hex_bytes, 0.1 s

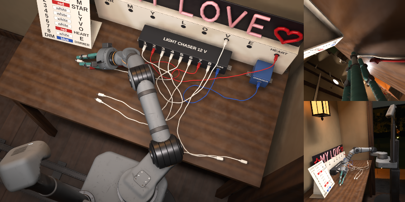R -352 1492 797, -83 50 24, 48 86 -14, 26. Base. Camera 1522, -1 93 36, 100 1 0

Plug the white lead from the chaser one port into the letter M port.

80E81E814800800800CCC800800800
